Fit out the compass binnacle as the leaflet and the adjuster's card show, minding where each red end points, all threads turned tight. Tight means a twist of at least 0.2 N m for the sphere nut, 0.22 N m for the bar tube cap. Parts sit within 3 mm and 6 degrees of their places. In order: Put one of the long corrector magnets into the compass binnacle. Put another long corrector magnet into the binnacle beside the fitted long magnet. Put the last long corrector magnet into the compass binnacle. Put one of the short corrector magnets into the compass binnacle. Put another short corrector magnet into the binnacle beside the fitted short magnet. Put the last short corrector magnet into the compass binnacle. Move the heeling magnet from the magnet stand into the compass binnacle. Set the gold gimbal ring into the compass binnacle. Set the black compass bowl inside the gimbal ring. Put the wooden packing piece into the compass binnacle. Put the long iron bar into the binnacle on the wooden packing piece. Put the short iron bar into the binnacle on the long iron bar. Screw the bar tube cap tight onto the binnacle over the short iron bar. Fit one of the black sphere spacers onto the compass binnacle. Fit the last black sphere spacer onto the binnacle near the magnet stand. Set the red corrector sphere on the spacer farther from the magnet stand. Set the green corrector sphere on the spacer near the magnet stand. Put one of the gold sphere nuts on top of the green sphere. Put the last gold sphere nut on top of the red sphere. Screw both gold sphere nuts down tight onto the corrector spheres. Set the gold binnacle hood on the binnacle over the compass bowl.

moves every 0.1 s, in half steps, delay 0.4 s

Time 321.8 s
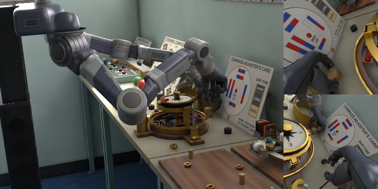C516 R558613617500600499563500578021t515529624i523565626m506565625r490540566l478539560e487595555 L565640681500600500412500548041t515482624i524425626m507425625r490460566l478461560e472579726

Lt500496500i500507499m500505500
Lt500501500i500502499m500505500
Lm500505500
Lt500498500i499502500m500501500
Lt500491499i499504500m500501499r500500499l501500499
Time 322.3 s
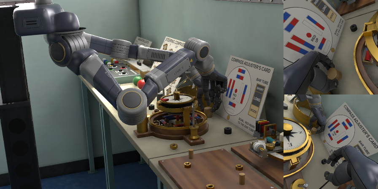C516 R558613617500600499563500578021t515529624i523565626m506565625r490540566l478539560e487595555 L565641681500600500412500548032t515478624i524431626m507429625r490460566l478461560e472579726

Lt501485497i499507499m500503498r500500497l501500497
L496494500t501483496i499509497m499506497
L495466499r500500497
L491430496i499510498m499508498r500500497l501500497
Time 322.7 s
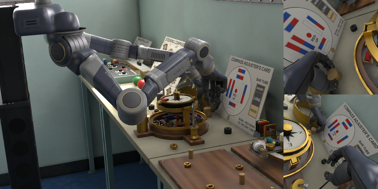C516 R558613617500600499563500578021t515529624i523565626m506565625r490540566l478539560e487595555 L565641681500600500412500548031t515480625i524433625m507434626r490460566l478461560e472579726

L477402488i499510498m500507498e498454529
L458390476r500500497e494444536
L437394465r500500497l500500498e488444539
L421408456e485450537
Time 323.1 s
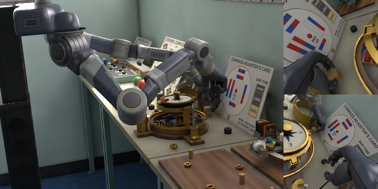C516 R558613617500600499563500578021t515529624i523565626m506565625r490540566l478539560e487595555 L565638681500600500412500548028t515476624i524434625m506433625r490460563l479461557e472578727

L408426447r500499497l500500498
L401440442
L396452438e492470514
L392462436t502484497r500499499l500499499e497472506
